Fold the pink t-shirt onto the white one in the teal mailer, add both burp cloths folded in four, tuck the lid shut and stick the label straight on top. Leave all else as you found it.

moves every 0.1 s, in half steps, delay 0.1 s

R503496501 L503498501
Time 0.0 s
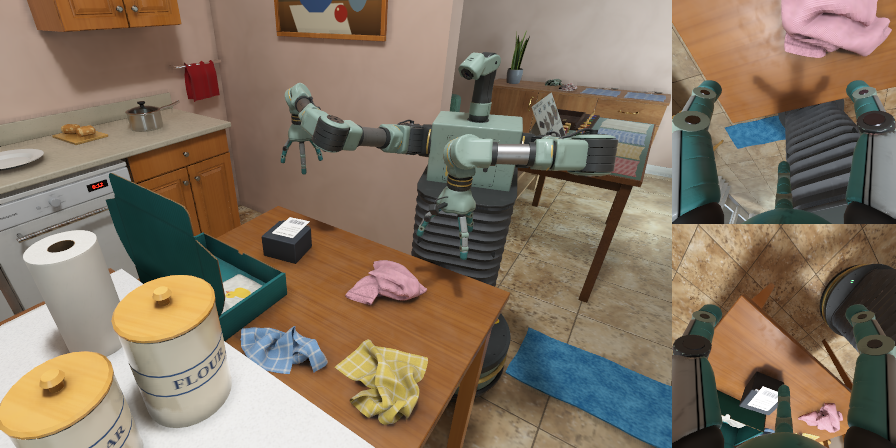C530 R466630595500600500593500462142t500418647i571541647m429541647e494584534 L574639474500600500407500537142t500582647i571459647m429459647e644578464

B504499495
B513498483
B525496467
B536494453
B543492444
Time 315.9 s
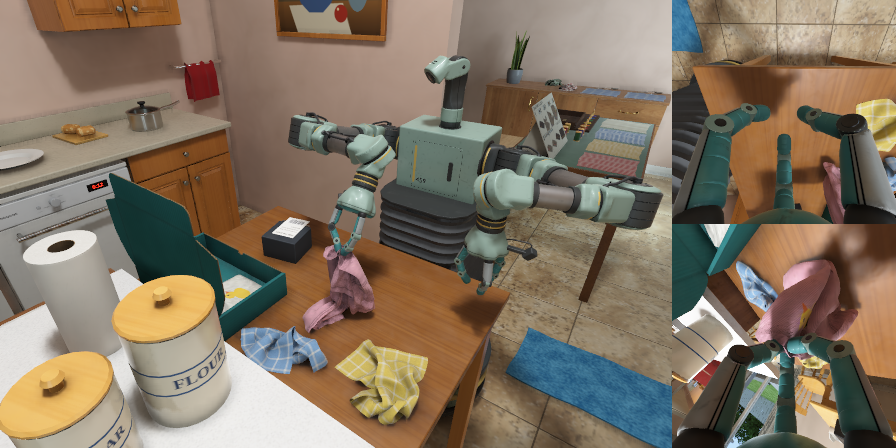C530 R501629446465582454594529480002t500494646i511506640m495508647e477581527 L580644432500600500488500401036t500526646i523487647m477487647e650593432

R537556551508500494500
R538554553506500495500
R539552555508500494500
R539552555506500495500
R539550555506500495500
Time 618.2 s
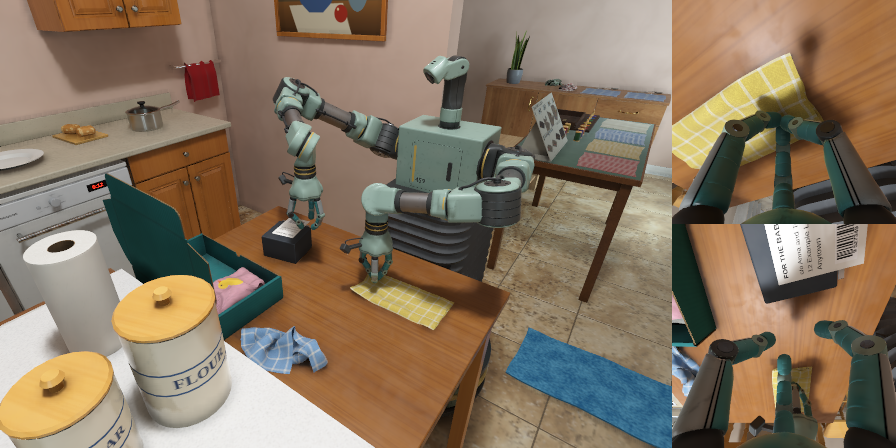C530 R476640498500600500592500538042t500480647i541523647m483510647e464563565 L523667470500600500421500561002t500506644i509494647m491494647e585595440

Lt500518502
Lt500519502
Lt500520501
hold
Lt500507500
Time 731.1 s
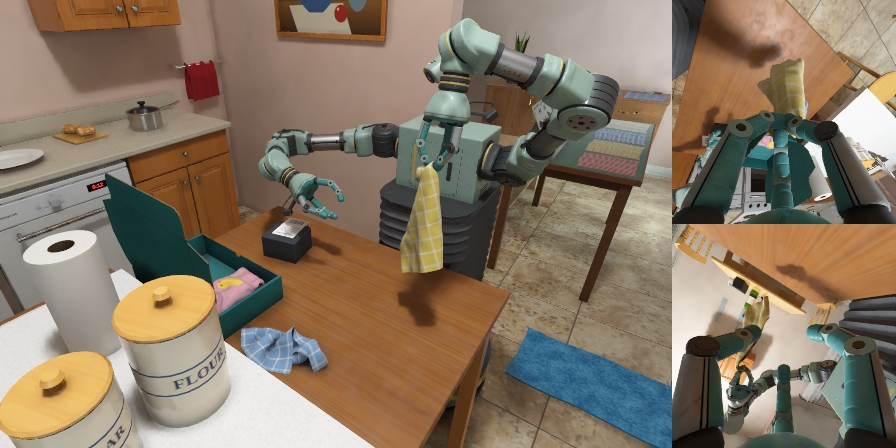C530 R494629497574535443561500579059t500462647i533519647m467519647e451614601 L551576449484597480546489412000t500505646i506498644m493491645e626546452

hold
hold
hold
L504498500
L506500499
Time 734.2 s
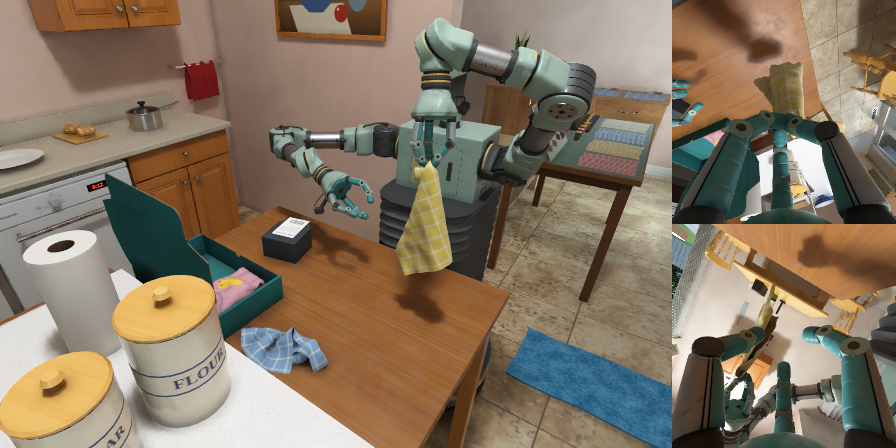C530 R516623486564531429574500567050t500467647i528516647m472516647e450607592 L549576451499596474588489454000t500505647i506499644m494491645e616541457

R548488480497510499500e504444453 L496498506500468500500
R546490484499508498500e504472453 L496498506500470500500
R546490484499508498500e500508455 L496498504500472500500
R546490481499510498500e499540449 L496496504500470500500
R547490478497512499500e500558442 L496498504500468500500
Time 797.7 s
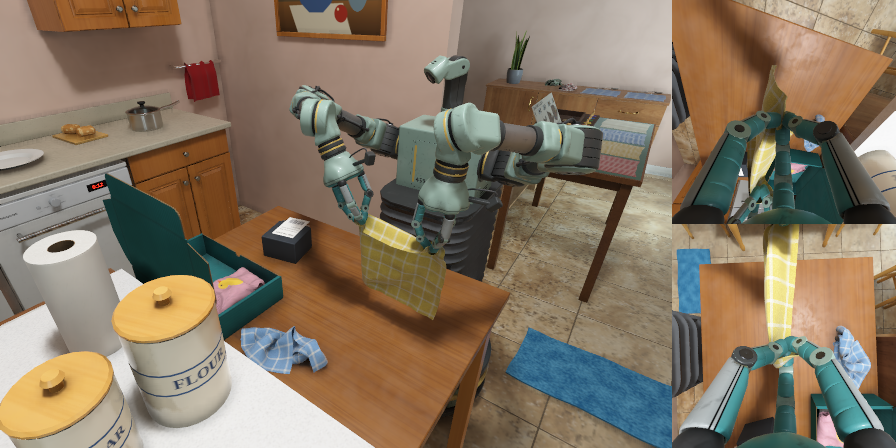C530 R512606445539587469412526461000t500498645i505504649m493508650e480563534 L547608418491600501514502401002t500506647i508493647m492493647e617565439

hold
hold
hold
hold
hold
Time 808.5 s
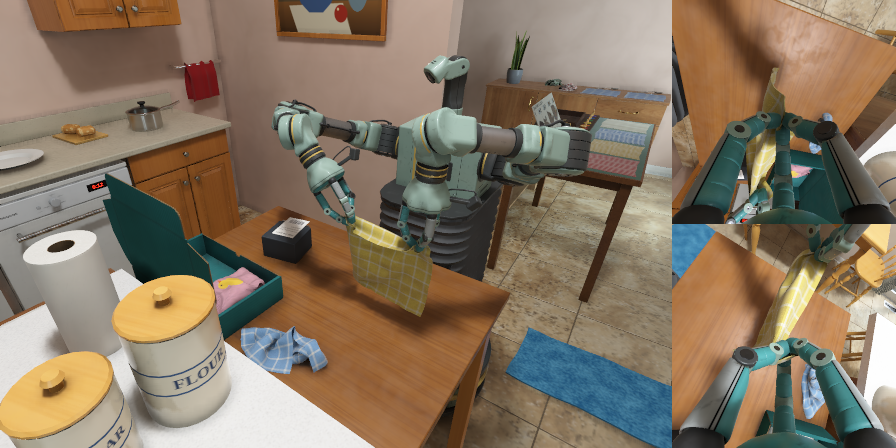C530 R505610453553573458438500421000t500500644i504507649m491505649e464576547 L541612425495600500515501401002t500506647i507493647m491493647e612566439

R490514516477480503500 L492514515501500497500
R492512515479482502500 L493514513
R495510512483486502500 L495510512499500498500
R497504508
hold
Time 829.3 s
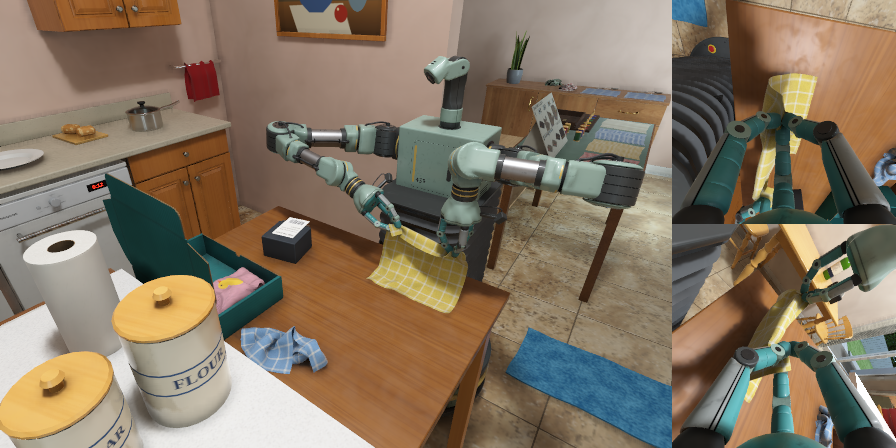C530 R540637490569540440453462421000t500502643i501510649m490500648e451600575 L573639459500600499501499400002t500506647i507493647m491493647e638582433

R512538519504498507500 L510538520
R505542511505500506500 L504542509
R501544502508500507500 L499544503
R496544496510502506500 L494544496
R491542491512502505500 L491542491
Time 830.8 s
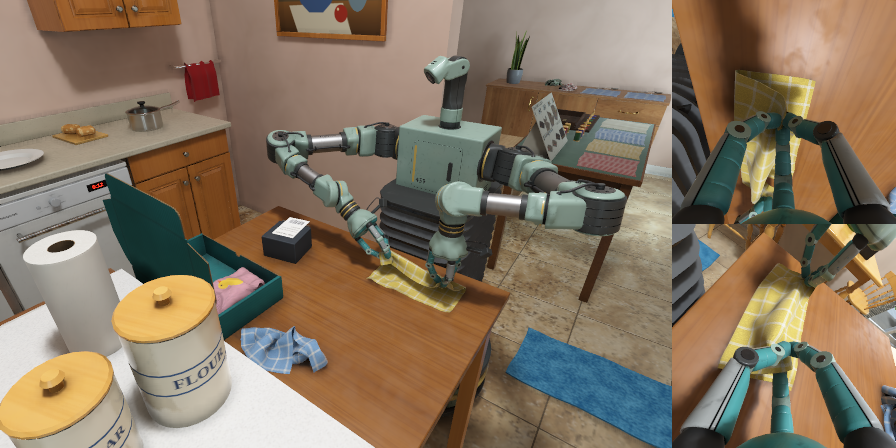C530 R533659485564554445438494422000t500502643i500510648m490499648e452605568 L566661454500600500501500400002t500506647i507493647m491493647e632595429

R483518484523520484500 L483518484
R485516483523520484500 L482518482
R485516483523520484500 L483518484
R486514485523520484500 L483518484
R486514485522520482500 L486516485
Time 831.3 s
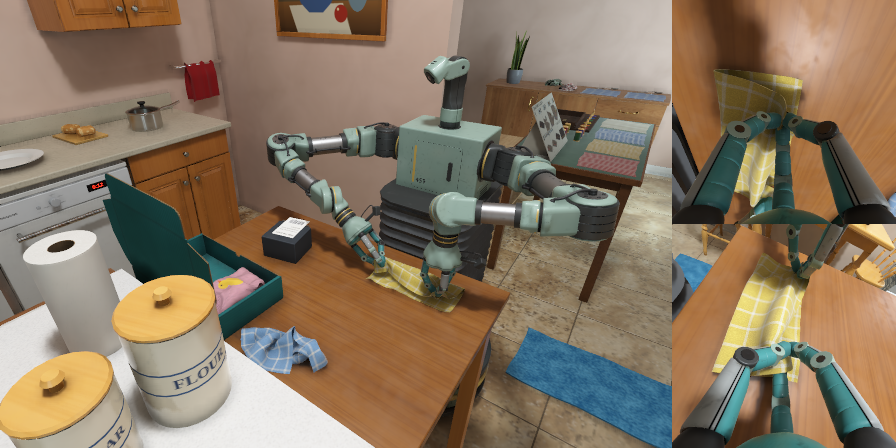C530 R529663481563556446428514432000t500502643i500510648m490499648e452607566 L562665450500600500501500400002t500506647i507493647m491493647e629598429

R489510487521518483500 L487516487
R490510489520516486500m540484463 L490512489
R495506494515512490500 L492510493
R496502497510508493500
hold
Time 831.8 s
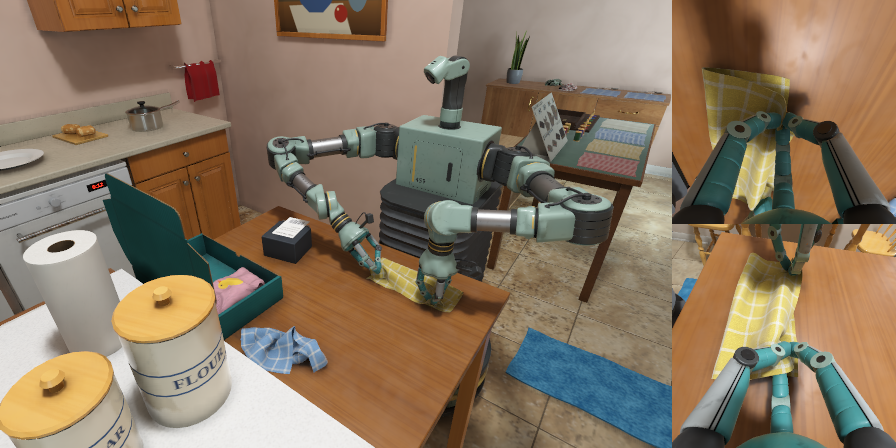C530 R526666478562557447423532445000t500502643i500510648m490499648e452610565 L560669447500600500501500400002t500506647i507493647m491493647e627600429

R501498502502502499500
hold
R503498501
hold
hold
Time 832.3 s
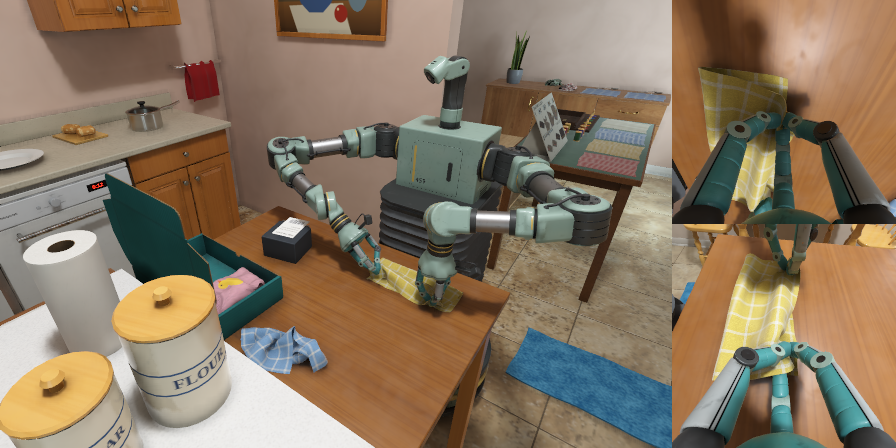C530 R526666478562557447423534447000t500502643i500510648m490499648e452610565 L559669447500600500501500400002t500506647i507493647m491493647e626600429

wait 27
R504492503 L501492502500498500500
R504486504500498500500 L504484503500496500500
R507478505 L507474505
R508472507498496501500 L511468508500494500500e504476503
R510470506498494501500 L513466512500492500500e510474502
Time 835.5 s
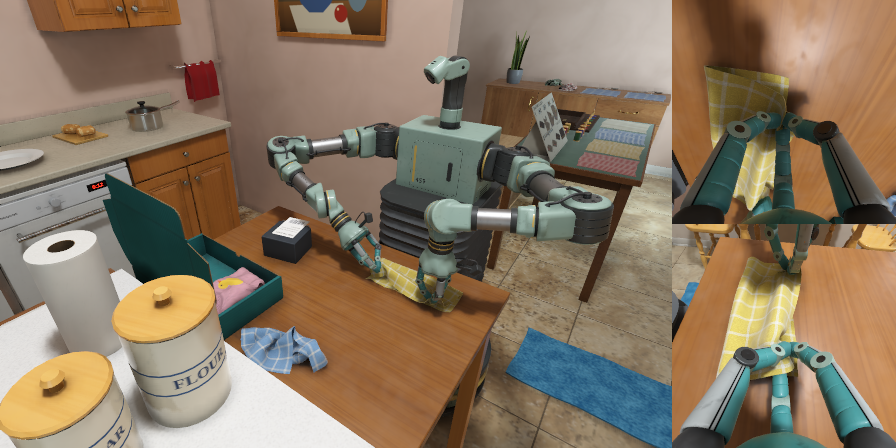C530 R527664478563557447423534446000t500502643i500510648m490499648e452609565 L560667447500600500503500400002t500506647i507493647m491493647e627599429

R511472508498492501500 L514466515500492500500e510480502
R513478507500492500500 L519474520500490500500
R513484509500492500500 L525482523500490500500
R514492506502492499500 L526490525500490500500
R514500506504492498500 L526496525500490500500
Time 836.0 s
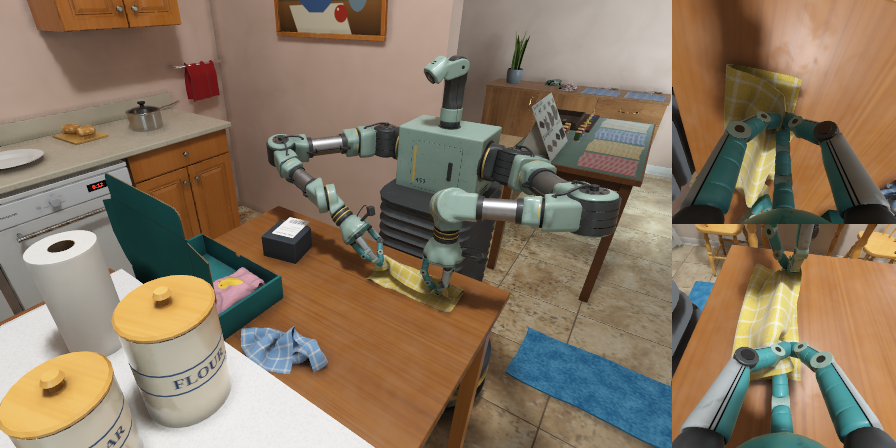C530 R528660480565557450426534442000t500502643i500510648m490499648e452608566 L563662451500600500510500400002t500506647i507493647m491493647e629595429

R511510504 L521508521500490500500
R505518502504496498500 L514518515500492500500
R503524501504498498500 L508528507500494500500
R499526498504500498500 L501532502
R499522498 L500530500
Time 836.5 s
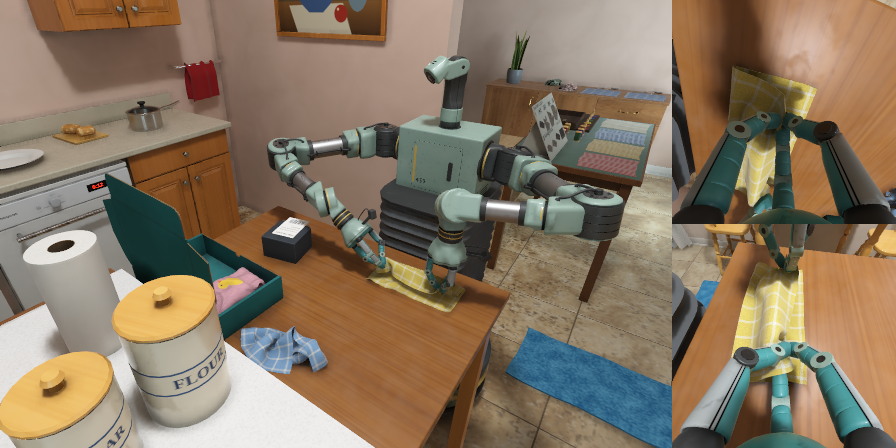C530 R530663480567557454428536441000t500502643i500510648m490499648e453611564 L566665454500600500515500401002t500506647i507493647m491493647e632597429

R498518496 L499522498500498500500
L500512500
hold
L501500502
hold
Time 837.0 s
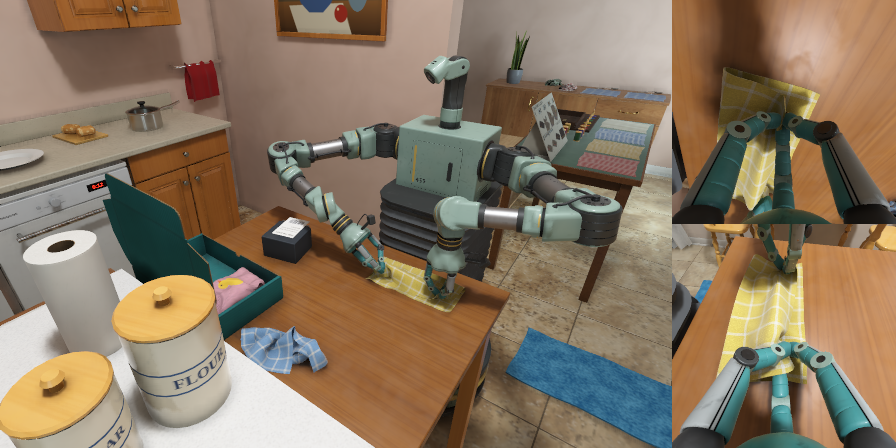C530 R529666479568558454428537441000t500502643i500510648m490499648e453613564 L566669453500600500516500401002t500506647i507493647m491493647e631600429

hold
hold
hold
R501498502
hold
hold
hold
R501496502
hold
hold
hold
R501498502
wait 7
R501496502500502500500t500518485i468475465m535485468 Lt500473480i469521470m533521470
R501496502501502497500t500499496i487486484m517495486 L500498500t500493492i487510487m515510487
R499494503t500481502i514502497m493511497 L502500499t500516499i510497498m491497498
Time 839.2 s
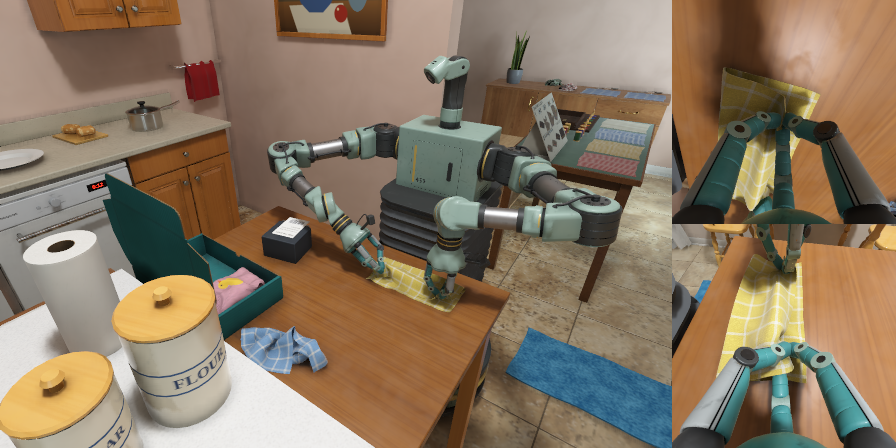C530 R529666479567558454428537442000t500502643i499511648m490498647e453613564 L566669453500600500516500401002t500506647i507493647m491493647e631600429

R499494503502502499500t500470504i525509499m484518499 Lt500522500i519491500m482491500
R498494501502502499500t500467506i524509501m483521500 Lt500525501i521489501m480488501
R500494500504502498500t500477503i518504502m487513501 Lt500514501i514492502m486492502
R500494500t500493501m495504501 L502500499t500504500i505497500m495497500
R499494503504502498500t500500501m500499501 Li500500501
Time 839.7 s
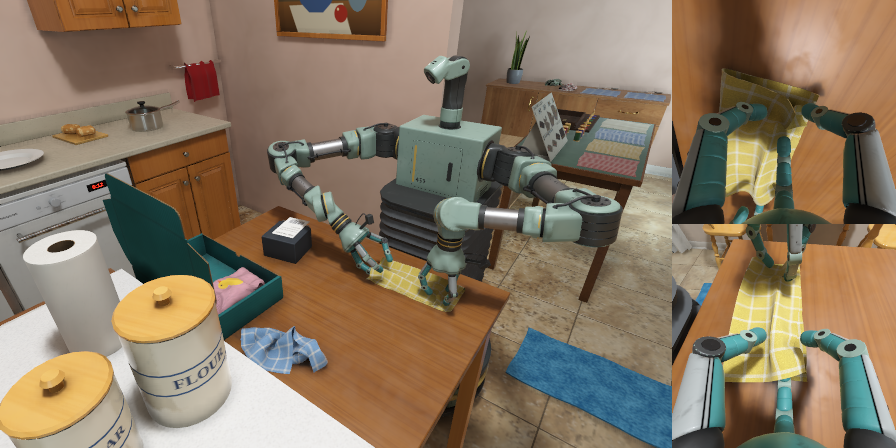C530 R528665479568557454428539443047t500467646i524516646m473517646e453613564 L566669453500600500516500401047t500532646i527484646m473484646e631601429

R499494503t500503500i501500500
R499494503502502499500 Lm501500500
hold
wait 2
R494498505 L502494499
R484496513 L501488497
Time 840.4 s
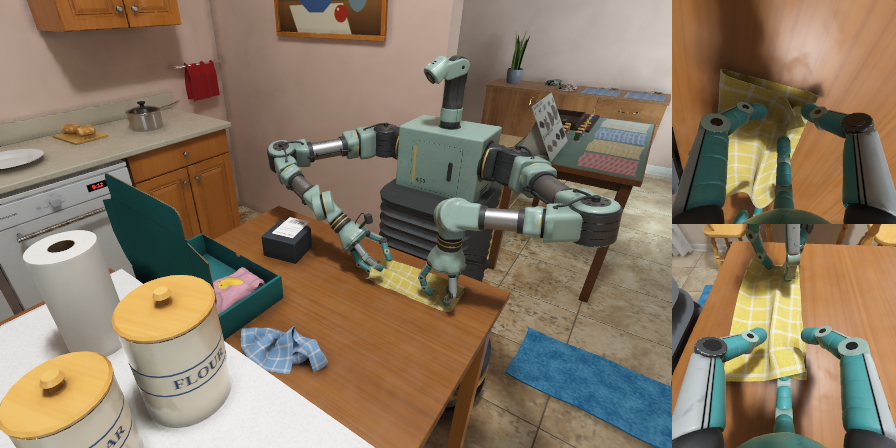C530 R528665479568557454427541445045t500469647i526515647m474515647e453613565 L566669453500600500516500401045t500531646i526485647m474484646e632601429

R473494522501502502500e493496530 L503478496500502500500
R463490530e491492540 L503470496500504500500
R458486532504502504500 L504466498500508500500
R457480530510502506500 L504464500500512500500
R460472527514506511500 L506464504500522500500
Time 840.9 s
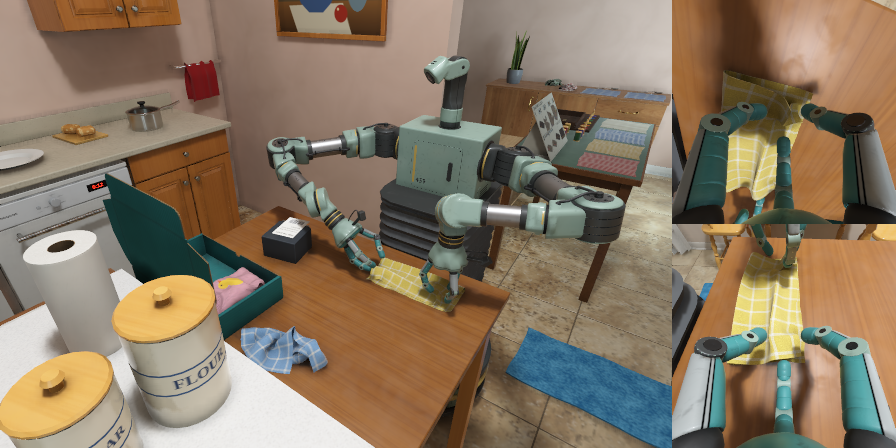C530 R522664483567558454427541446045t500469647i526515647m474515647e451612571 L567666452500600500515500401045t500531646i526485647m474484646e633598429

R463466525520508513500 L508464507500530500500
R466458521523510515500 L511468513500534500500
R470454520526510516500 L512470514500536500500
R474454515526512516500 L510476515500536500500
R479454511525514514500 L508478512500538500500
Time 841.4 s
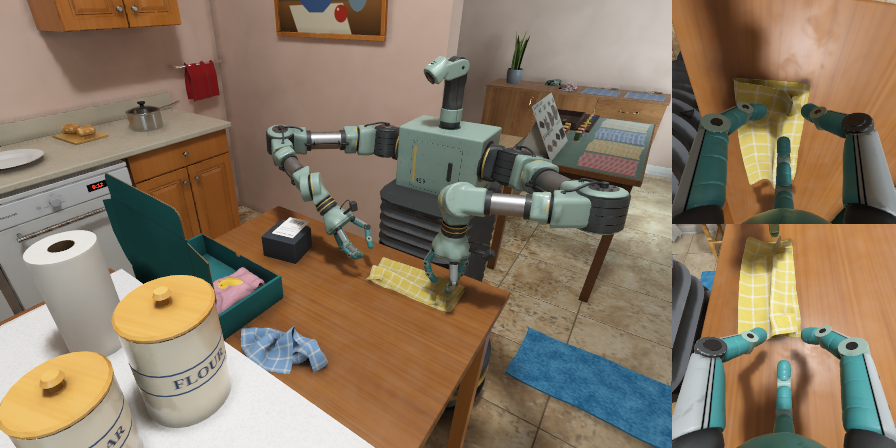C530 R514657488559570459420541455045t500469647i526515647m474515647e451601575 L568659453500600500495500400045t500531646i526485647m474484646e634594430

R482454509524516513500 L508484512500538500500
R486454507524516513500 L507484510500538500500
R487454506522516513500 L507488510500536500500
R491454504521516512500 L506488508500536500500e504480503
R493460504519514511500 L508492507500532500500e499488503
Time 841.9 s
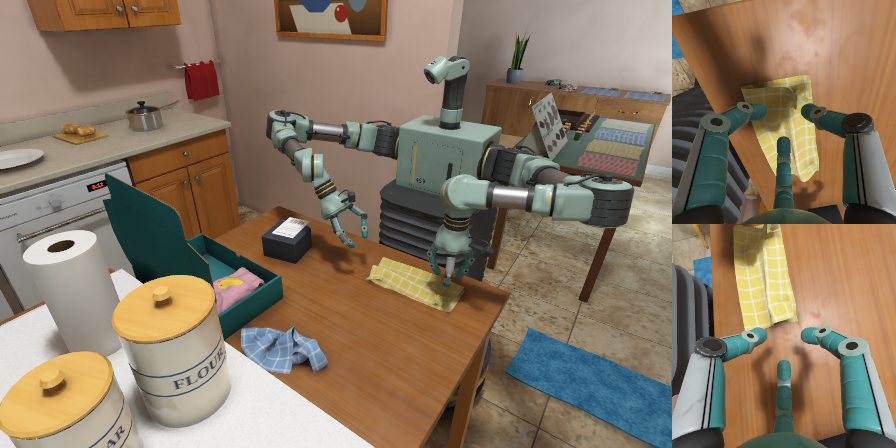C530 R510649490548581466413540471045t500469647i526515647m474515647e453588573 L569656455500600500469500405045t500531646i526485647m474484646e635590430

R496468502515510508500 L504494504500524500500e503488501
R498480501510506506500 L504496504500516500500
hold
R501494502
hold
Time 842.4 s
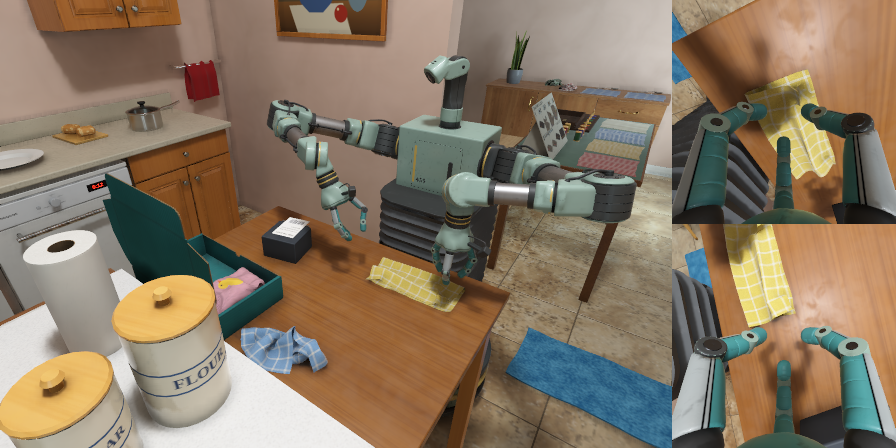C530 R508643490541587472409537481045t500469647i526515647m474515647e455581571 L570655456500600500454500411045t500531646i526485647m474484646e635588431

L501498502
hold
R497496504500502500500 L501500502500502500500t500507500i507496499m493497500
R490494507503506501500 L499502503499508498500
R479488515508512503500 L496506506499518498500i506497500
R467484523512516505500 L493510508498526496500
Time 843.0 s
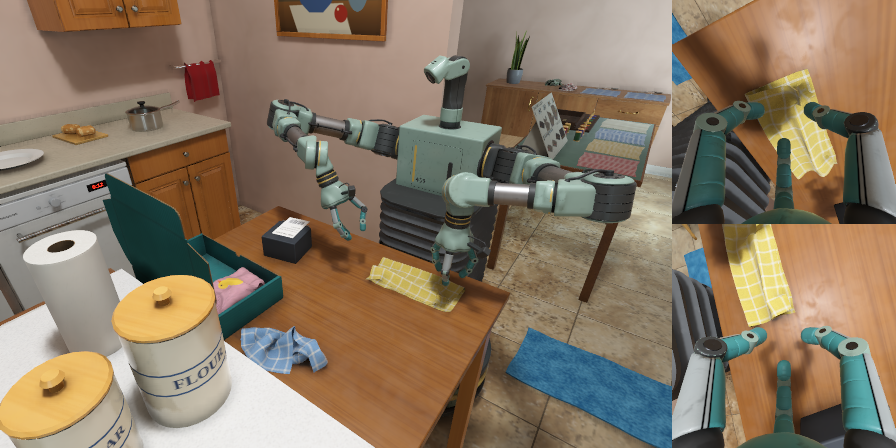C530 R508643491541587472409537482045t500469647i526515647m474515647e455580571 L570655456500600500452500412055t500536646i531482646m469482646e635588431

R458480528514520506500 L494514510498534496500
R454480530514522506500e504474527 L494516510497536495500
R453480530515524508500 L496516509497538495500
R454482530517524507500 L495518507497538495500
R454482530517524507500 L496520506498538496500
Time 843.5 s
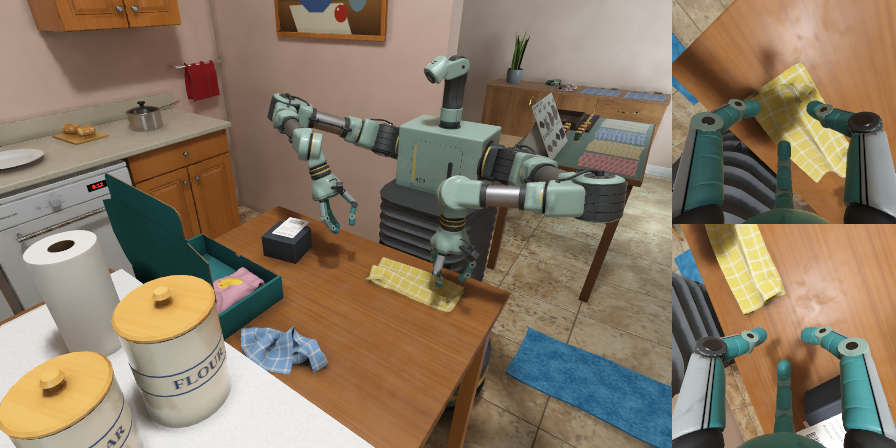C530 R499640496534591475406534498045t500469647i526515647m474515647e456576576 L569658457503600498434501425060t500538646i533481647m467481646e630588430

R454484530517524507500 L496520506498538496500
R456484529515524508500 L496520506498534496500
R459486530515526508500 L498520505498530496500
R462486528514530506500 L500522504498524496500
R463488525516534505500 L500522504499518498500
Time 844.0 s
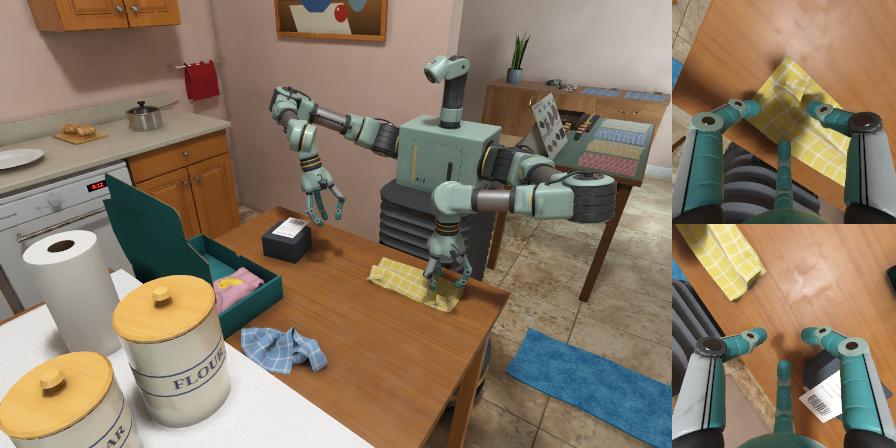C530 R489637502525595480406529518045t500469647i526515647m474515647e457572581 L568663458505600496417502444060t500538646i533481647m467481646e626588430

R465488524515534504500 L502522504499514498500
R465490524515536504500 L502522504500514500500
R467490523513536504500 L501524502501514497500
R467490523513536504500e508482507 L502524504501514497500
R469490522513532504500 L501522502499512498500
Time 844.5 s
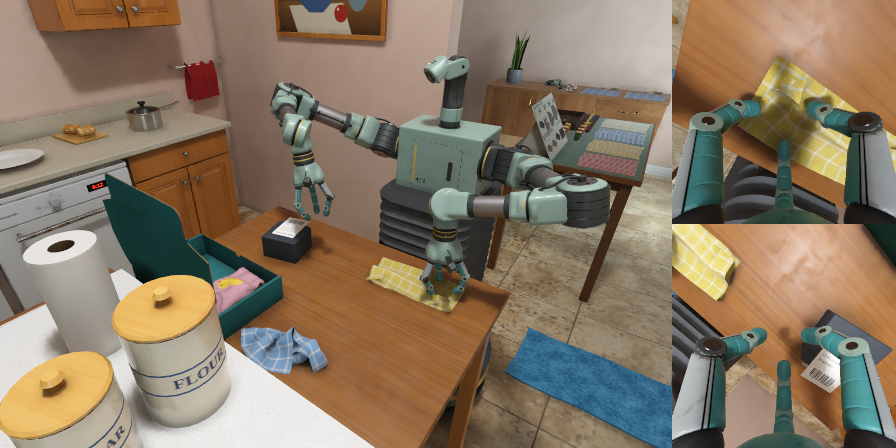C530 R482636507518597485413523544045t500469647i526515647m474515647e458570585 L568668459506600495411503454060t500538646i533481647m467481646e624591430

R475492517511526504500 L501520502500510500500
R484494513508518503500 L501514502
hold
hold
hold
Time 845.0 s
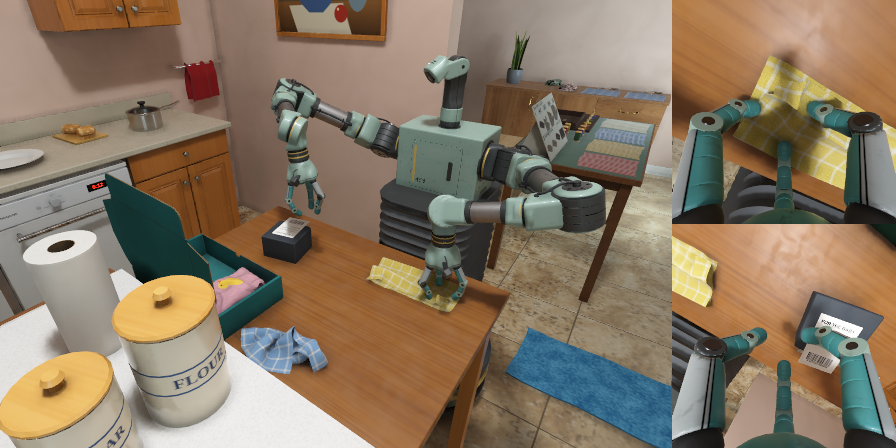C530 R476635510514598489422518559045t500469647i526515647m474515647e459567586 L568672459507600495408504460060t500538646i533481647m467481646e622593430

hold
L506498495m500500501
L510498488
L516498479
L521500471t500501501
L525500465t500501500m501499500
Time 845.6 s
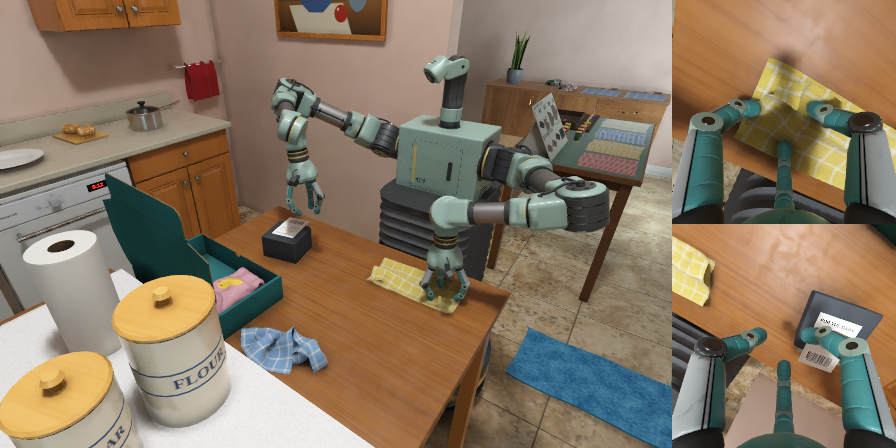C530 R476635510514598489422518560045t500469647i526515647m474515647e459567586 L569672457507600495408504460060t500538646i533481647m466481647e624593430

L526500462
L528500462
R501498502 L526500462
L526500462m501500500
L526498462499502498500
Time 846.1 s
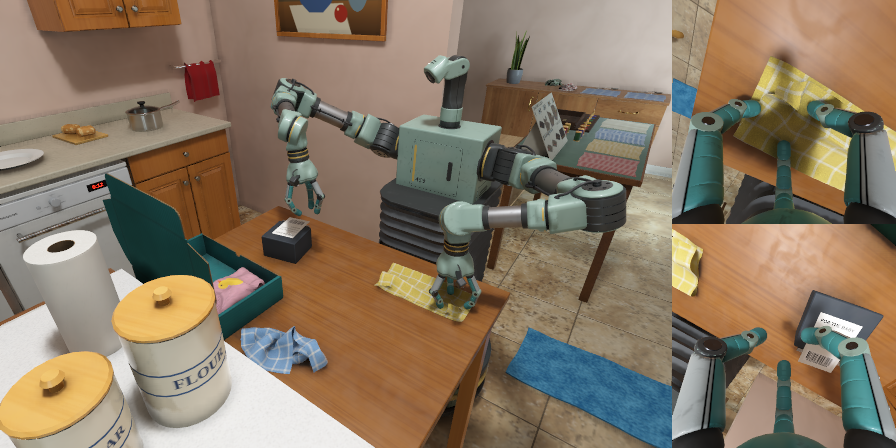C530 R476635510514598489422518560045t500469647i526515647m474515647e459567586 L574672449507600495408504460060t500538646i533481647m467481647e633593430

L526498462t500500501
L526498462
L526500462
L526500462
L526500462m499500500
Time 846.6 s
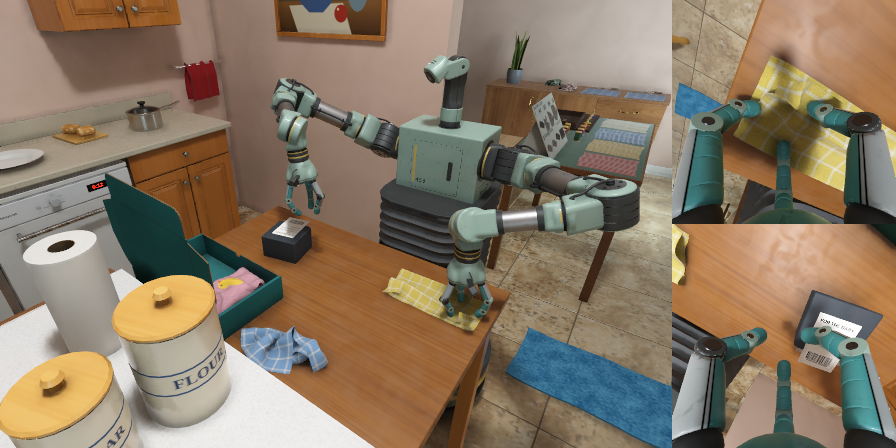C530 R476635511514598489422518560045t500469647i526515647m474515647e459567586 L579672441507600495408504461060t500538647i533481647m468481647e640592430

L524500463
L523500462
L523500462500502500500t500500499
L526500462
L524500463
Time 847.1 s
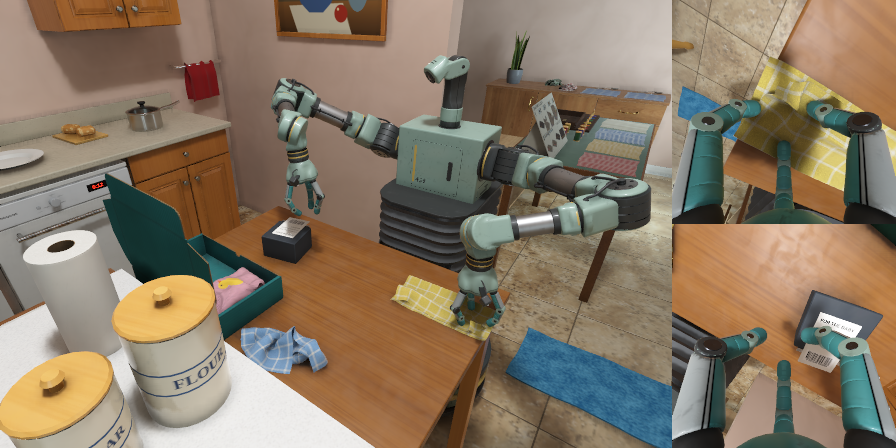C530 R476635511514598489422518560045t500469647i526515647m474515647e459567586 L583672433507600495408504461060t500538646i533481647m467481647e646593431

L522498469
L517498476m501500500
L511498486t500500501
hold
hold
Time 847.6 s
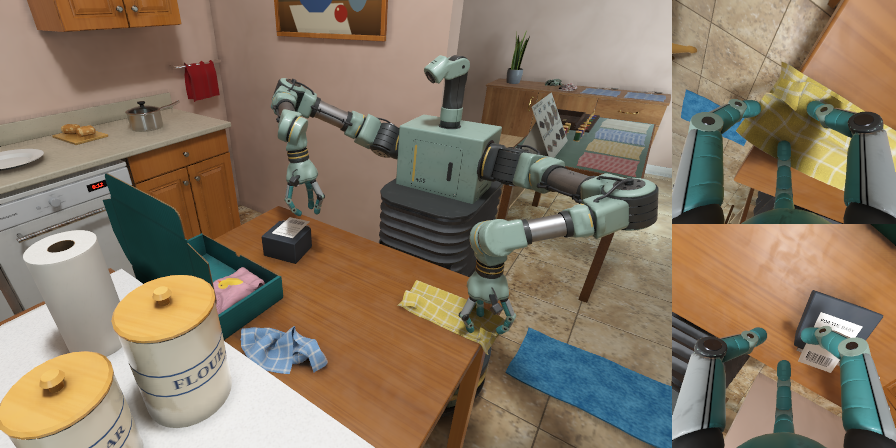C530 R476635510514598489422518560045t500469647i526515647m474515647e459567586 L587672428507600495408504462060t500538646i533481647m467481647e650593432

hold
Lt500501500
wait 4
L502490499501500502500t500506500i504498500m496498500
L504480498502500504500t500513500i508495500m490494500
L507468496507500510500t500513500
L511464495511500517500t500506500m494497500
L518468491516500523500t500499500
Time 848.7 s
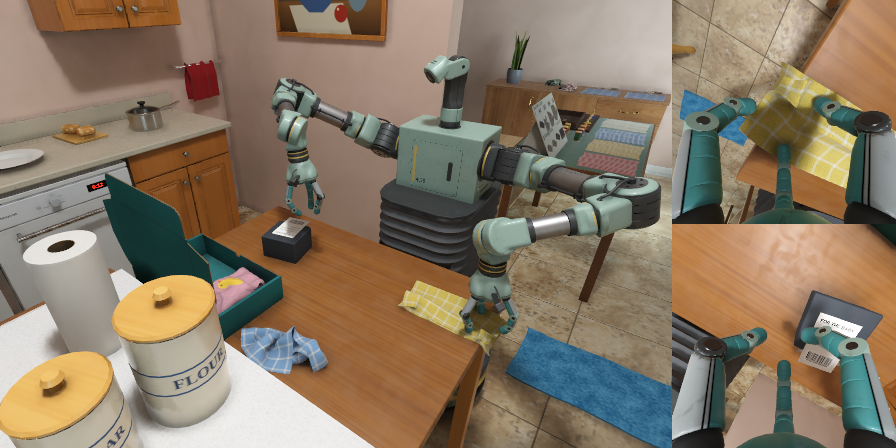C530 R476635510514598489422518560045t500469647i526515647m474515647e459567586 L587670427505600496408503462077t500549647i539477647m460477647e652592433

L522478487521500528500t500498500
L527484482522500531500
L530490480525500532500
L532492479525500532500
L532496479525500532500
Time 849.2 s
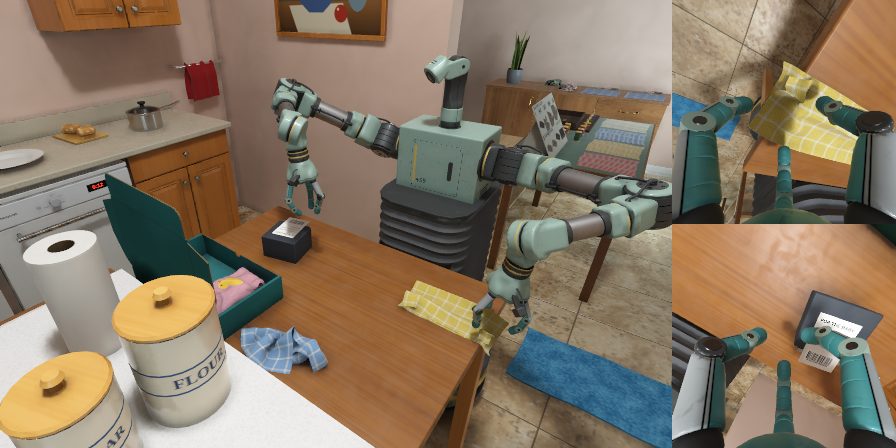C530 R476635510514598489422518560045t500469647i526515647m474515647e459567586 L591665425486599510408491461080t500549647i541476647m458476647e666596438

L529496481523500533500
L526498485523500533500
L522500487523500533500
L519504488525500532500
L517508489525500532500
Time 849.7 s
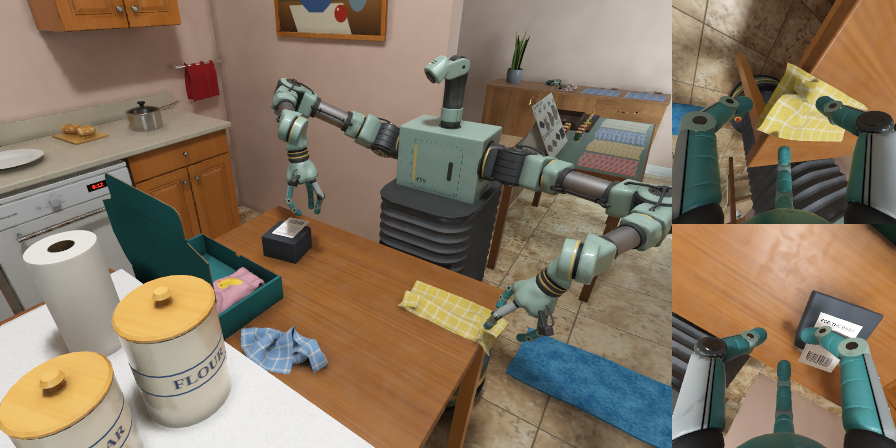C530 R476635510514598489422518560045t500469647i526515647m474515647e459567586 L596665421465590527412478459080t500548647i541476647m458476647e676602442

L515512490523500533500
L515516490523500533500
L513516491523500533500
L509516496523500533500
L505516497524500530500e484522490
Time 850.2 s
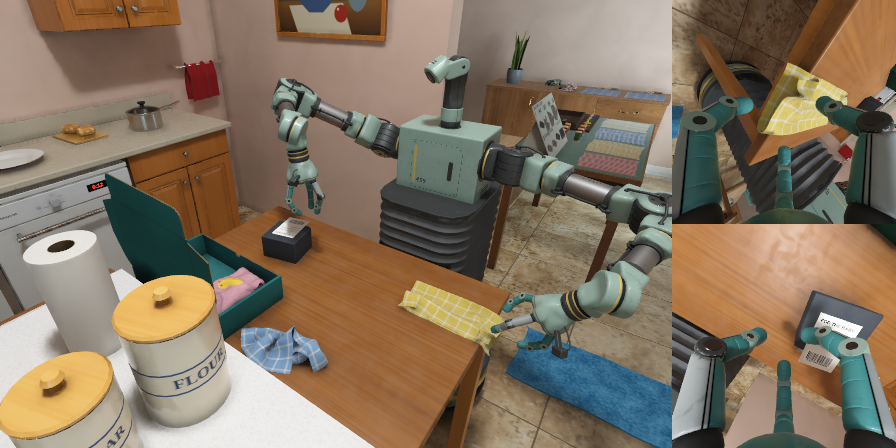C530 R476635510514598489422518560045t500469647i526515647m474515647e459567586 L598667419446573542418466454080t500548647i541476647m458476647e678607444

L504518500524500530500e478524487
L503518501524500530500e476528487
L501518502523498533500e471534483
L497518504523498533500
L497518504523498533500
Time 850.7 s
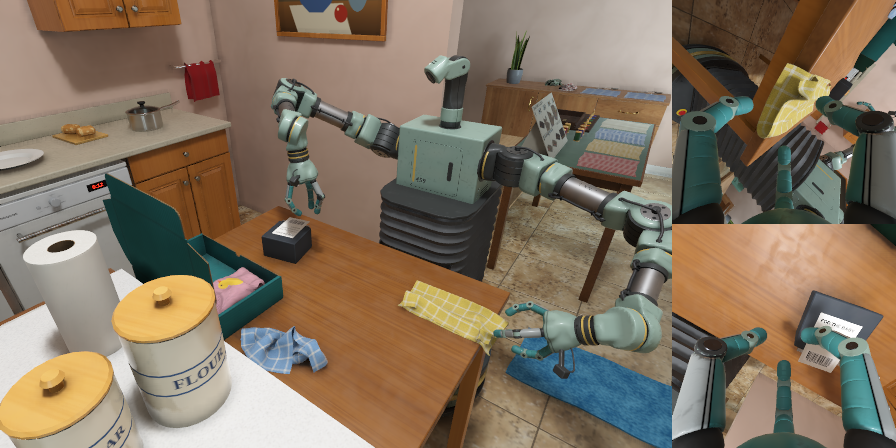C530 R476635510514598489422518560045t500469647i526515647m474515647e459567586 L599671419432551553427457447080t500548647i541476647m458476647e675613442

L494516505523500533500
L489516510523500533500
L481516516522500531500
L472514525521500528500
L465510529517500521500
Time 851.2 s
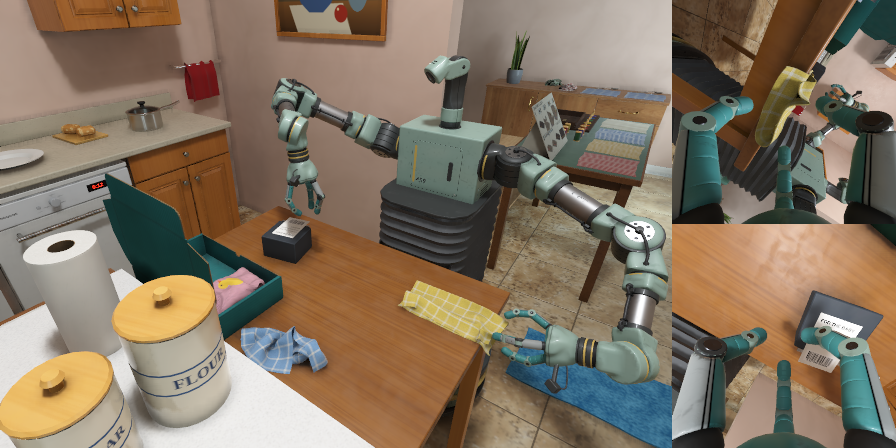C530 R476635510514598489422518560045t500469647i526515647m474515647e459567586 L597674420423525559437451439080t500548647i541476647m458476647e668622439

L466504530511500513500
L471500526505500506500
L480498519
hold
hold
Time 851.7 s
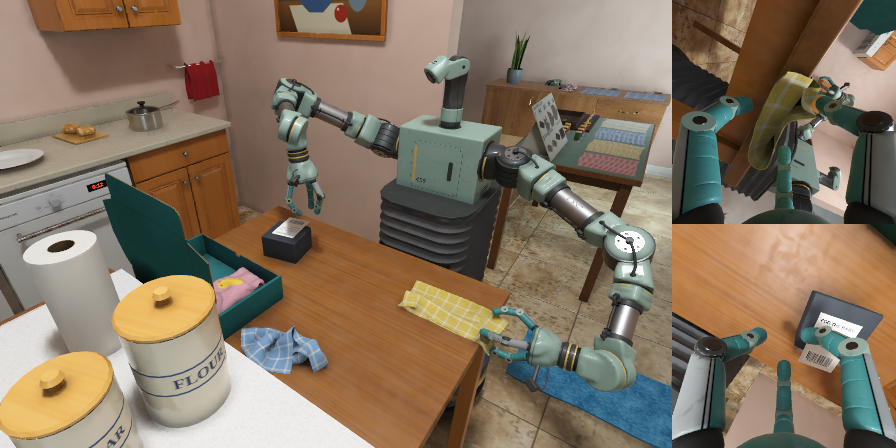C530 R476635510514598489422518560045t500469647i526515647m474515647e459567586 L591675425421512561442450435080t500548647i541476647m458476647e665626439

hold
hold
L504494500t500495500i496503500m504502500
L510492497
L512490496t500495500i496503500m505502500
L510486497t500495500i495502500m505502500
